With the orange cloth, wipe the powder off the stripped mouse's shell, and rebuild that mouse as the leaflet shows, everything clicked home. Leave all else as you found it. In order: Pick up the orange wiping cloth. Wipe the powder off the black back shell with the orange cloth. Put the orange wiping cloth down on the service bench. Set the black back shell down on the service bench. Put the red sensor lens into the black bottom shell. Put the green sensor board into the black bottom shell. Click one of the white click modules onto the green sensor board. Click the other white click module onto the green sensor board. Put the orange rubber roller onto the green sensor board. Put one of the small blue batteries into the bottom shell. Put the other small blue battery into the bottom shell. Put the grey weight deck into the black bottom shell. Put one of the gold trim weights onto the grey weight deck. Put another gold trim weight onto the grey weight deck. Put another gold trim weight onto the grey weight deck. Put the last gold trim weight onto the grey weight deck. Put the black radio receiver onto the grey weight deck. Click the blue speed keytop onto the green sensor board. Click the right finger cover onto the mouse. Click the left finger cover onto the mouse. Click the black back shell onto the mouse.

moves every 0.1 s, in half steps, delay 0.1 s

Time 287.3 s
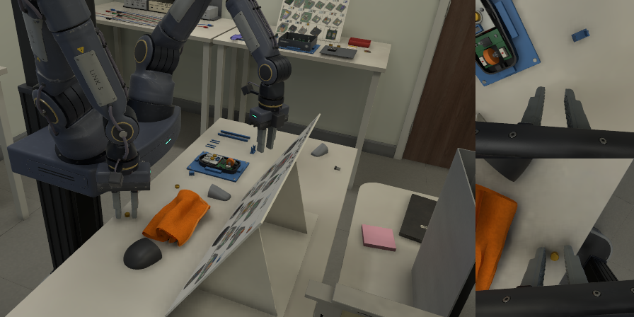C530 R446652443500600500401500484019e420520435 L535640512500600500572500570026e491527548

L625500504499474498500
L625500504499472498500
L627500503499472498500
L625500504499474498500
L622500505499474498500
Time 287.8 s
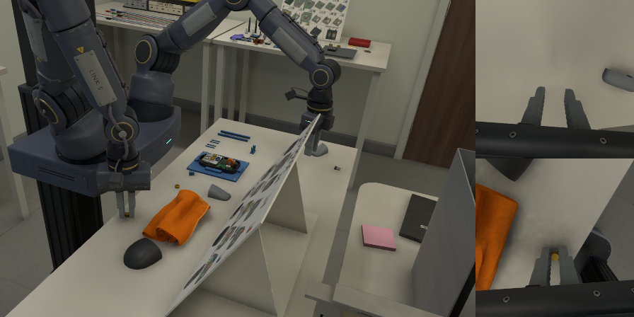C530 R446652443500600500401500484011e420520435 L568640512499600500553500585026e507544544

L610502503499476498500
L584510500499482498500
L547524499499490498500
L517524500
L504512500
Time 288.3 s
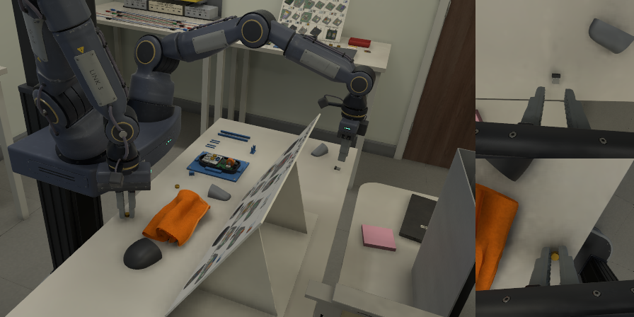C530 R446652443500600500401500484011e420520435 L586645513499600500541500591026e517563541

hold
hold
hold
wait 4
R498468501
R502438506500504500500
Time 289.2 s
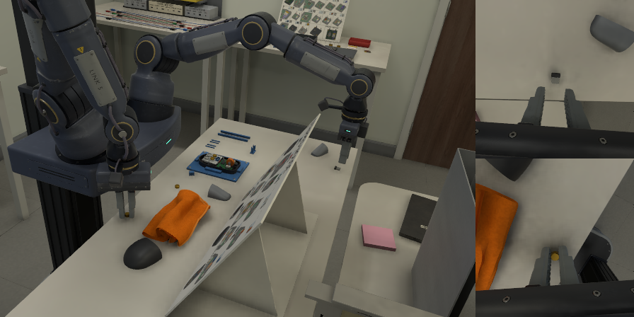C530 R446652443500600500401500484011e417519436 L587645512500600500541500591026e517563541

R517428534500520500500 L496496501
R538444567500538500500
R556466592500552500500
R565486604500562500500
R567498609502566499500
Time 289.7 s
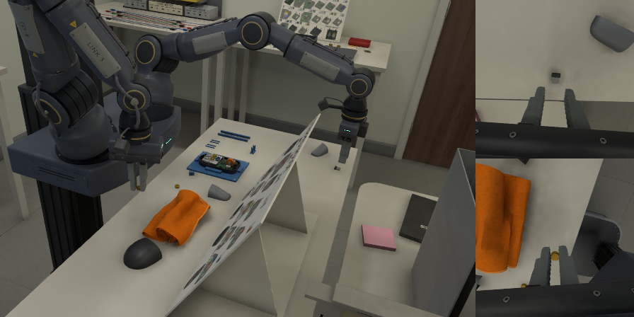C530 R455638457500600499401500513011e415516442 L586645512500600500541500591026e517563541

R569500613502568499500
R569500615502568499500
R569502615502568499500
R569502615502568499500
R571502614502570499500
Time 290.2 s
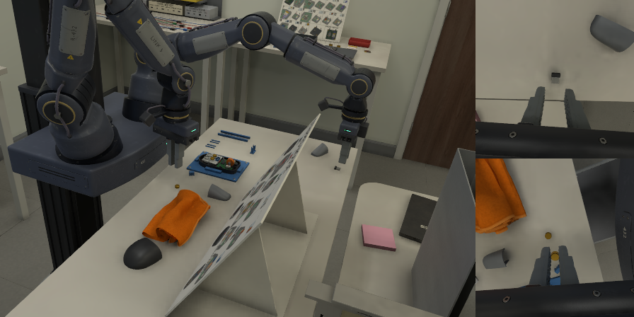C530 R473638485499600500426500567011e440518455 L587645512500600500541500591026e517563541

R564504602502564499500
R552508587500554500500
R532520556499534498500
R514530527501514497500
R505526507
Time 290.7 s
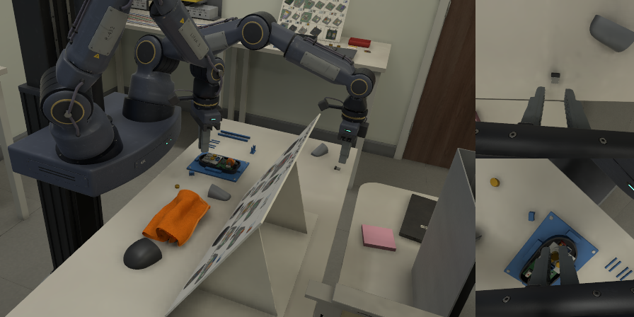C530 R486641507499600500463500593011e453522471 L587645513500600500541500591026e517563541

hold
R497500499500500500500
R497498499
hold
R500502500 L498498501
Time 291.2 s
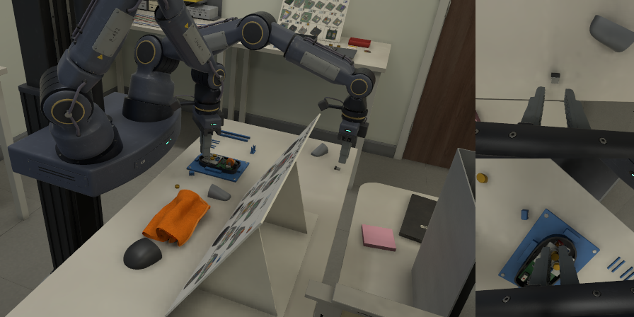C530 R486644507500600500463499593011e454523472 L587645513500600500541500591026e517563541

R499504498
R499508498
R499510498
R497510499
R498508501
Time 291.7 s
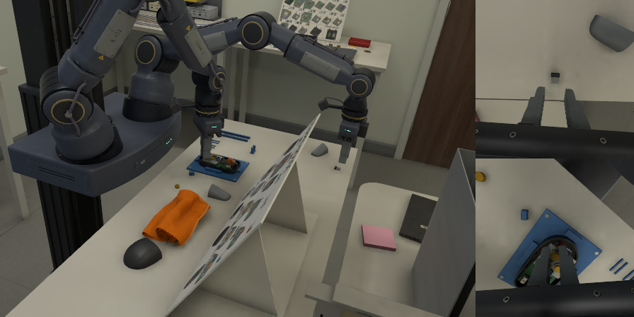C530 R487646507500600500463499593011e455524472 L587645513500600500541500591026e517563541

hold
R498500501497500499500
R497500499
R497500499500500500500
hold
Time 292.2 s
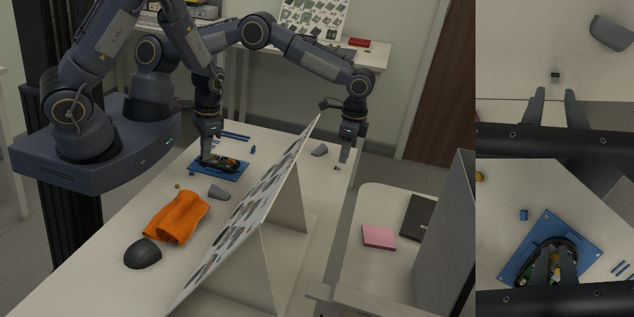C530 R486647507500600500463500593011e455524473 L587645513500600500541500591026e517563541

hold
hold
R498500501500500500510
R498500501500500500505
hold
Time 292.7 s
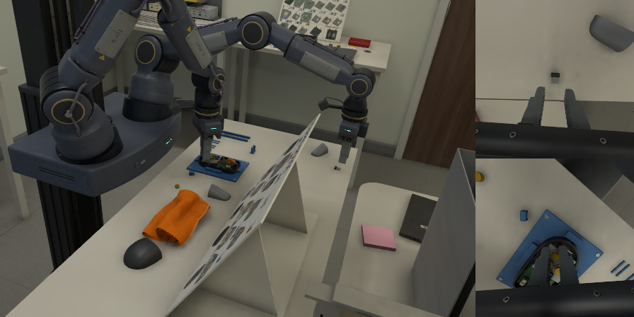C530 R486647507500600500463500593011e456524473 L587645513500600500541500591026e517563541

hold
hold
hold
R497486497
R495458491
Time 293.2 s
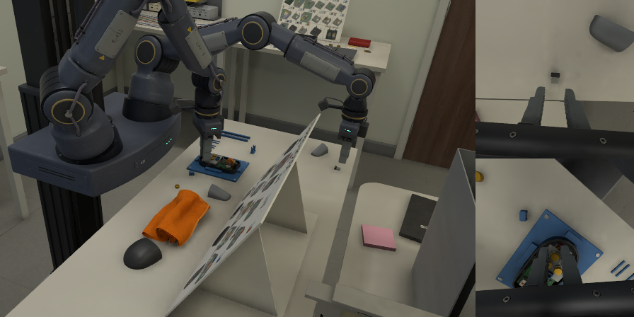C530 R486646507500600500463500593016e455524473 L587645513500600500541500591026e517563541

R483446472500516500508
R462460440500544500500
R445480412500568500500
R438494399500576500500
R442502404500572500500
